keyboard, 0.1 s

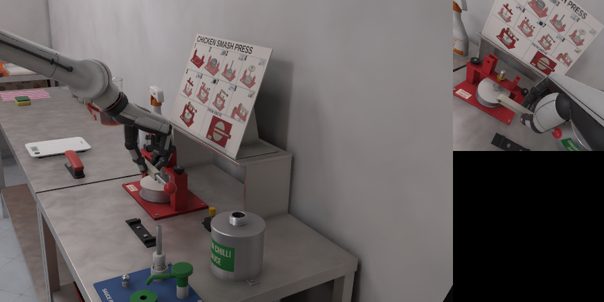R -192 448 1178, 3 100 9, 86 -7 50, 10, tips 21 51 177, 34 81 179, 9 83 178, -14 60 79, -31 59 72. Base. Camera 615, 1 33 95, 100 -2 0

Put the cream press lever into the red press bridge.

> d2 r12 w19 i1 x10
